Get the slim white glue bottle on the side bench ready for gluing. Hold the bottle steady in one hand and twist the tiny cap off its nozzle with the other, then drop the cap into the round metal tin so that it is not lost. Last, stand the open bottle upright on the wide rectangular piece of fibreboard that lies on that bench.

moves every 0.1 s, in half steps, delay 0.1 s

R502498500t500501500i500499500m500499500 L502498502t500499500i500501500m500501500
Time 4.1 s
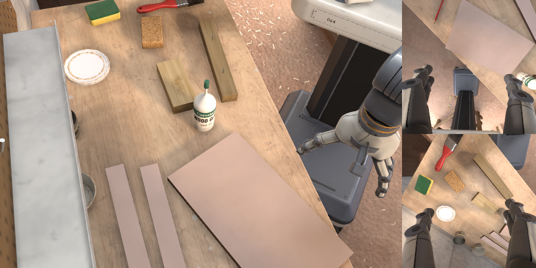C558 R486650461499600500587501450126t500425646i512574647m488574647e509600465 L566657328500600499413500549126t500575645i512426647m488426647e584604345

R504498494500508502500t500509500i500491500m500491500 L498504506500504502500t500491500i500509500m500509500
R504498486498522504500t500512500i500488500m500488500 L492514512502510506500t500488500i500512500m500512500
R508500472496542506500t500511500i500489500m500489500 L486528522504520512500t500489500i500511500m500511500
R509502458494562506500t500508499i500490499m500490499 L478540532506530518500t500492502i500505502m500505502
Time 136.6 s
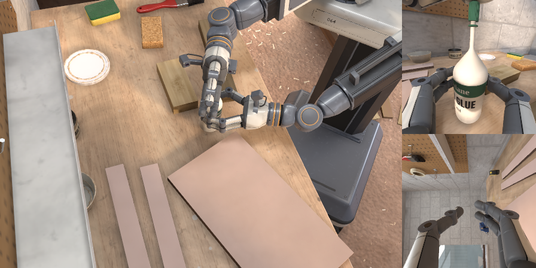C558 R509668370483497401499600498020t500481646i512518647m488518647e540665443 L511706395402509518518502598042t500532645i512473646m488472646e592691395

R500506500
R502506500
R502506500
R500506500
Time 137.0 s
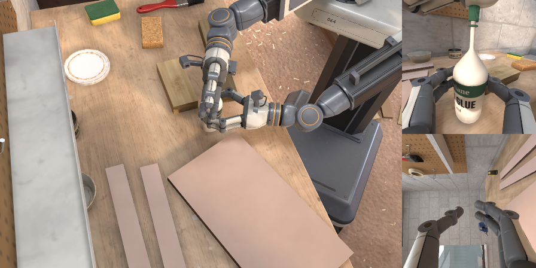C558 R509669370483499401499600499020t500481646i512518647m488518647e540665443 L511706396402509518518502598042t500532645i512473646m488472646e592691395

hold
hold
hold
R500506500494500500500
R500510500
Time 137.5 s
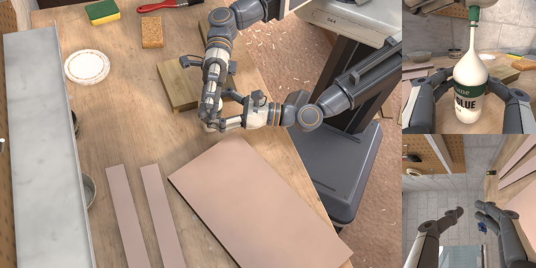C558 R509670370483500401499600501020t500481646i512518647m488518647e540665443 L511706396402509518518502598042t500532645i512473646m488472646e592691395

R502512500
R500512500
R500512500
R500512500
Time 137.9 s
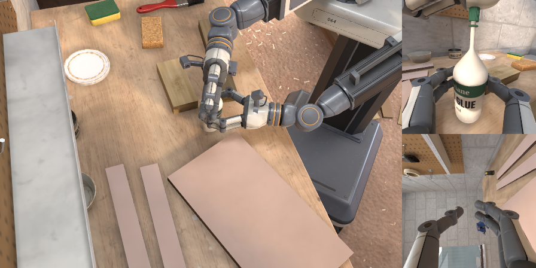C558 R509671370482503402500600503020t500481646i512518647m488518647e540665443 L512706396402509518518502598042t500532645i512473646m488472646e592691395

hold
hold
hold
R502506500478498502500
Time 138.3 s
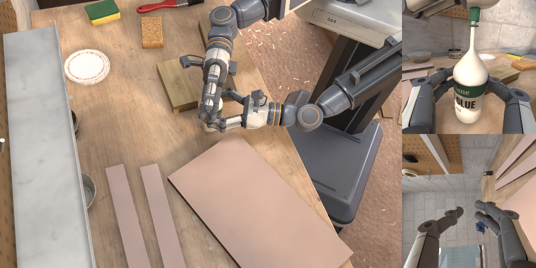C558 R509671370482504402500600504020t500481646i512518647m488518647e541664443 L512706396402509518518502598042t500532645i512473646m488472646e592691395

R502502500470496504500
R502508498470496504500
R504516498472496504500
R504520498474494502500
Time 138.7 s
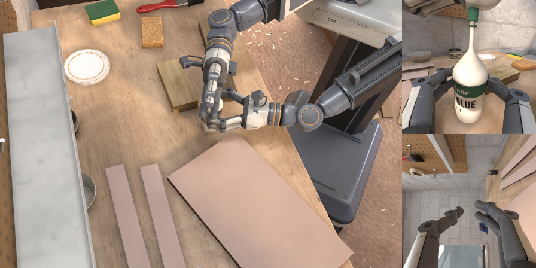C558 R509669370483497401499600497020t500481646i512518647m488518647e540667443 L512706395402509518518502598042t500531645i512472646m488472646e592691395

R504522494474492504500
R506524490476494504500
hold
R504526488478494504500
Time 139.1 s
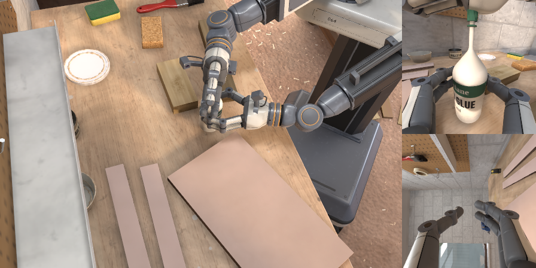C558 R509669371484494401499600494020t500481646i512518647m488518647e540668443 L512706395402509518518502598042t500531645i512472646m488472646e592691395

R504528488
hold
hold
R504526488482494504500
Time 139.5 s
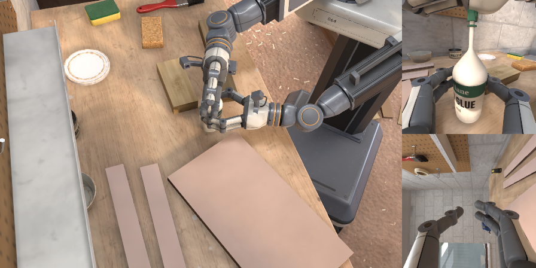C558 R509669371485493401499600493020t500481646i512518647m488518647e540668443 L512706395402509518518502598042t500531645i512472646m488472646e592691395

R504524488484496504500
hold
R506520490482496504500
hold
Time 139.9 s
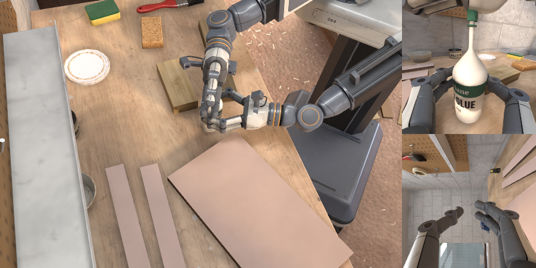C558 R510669371485495401499600495020t500481646i512518647m488518647e540668443 L512706395402509518518502598042t500531645i512472646m488472646e592691395

R504518490482496504500
hold
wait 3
R502518492478496502500
R504518492478494502500
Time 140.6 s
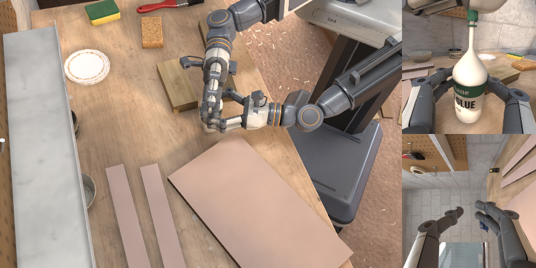C558 R510670370486496401498600496020t500481646i512518647m488518647e539667443 L512706395402509518518502598042t500531645i512472646m488472646e592691395

R508520490478490502500
R516520490478480502500
R524520490478470502500
R532520492478464500500
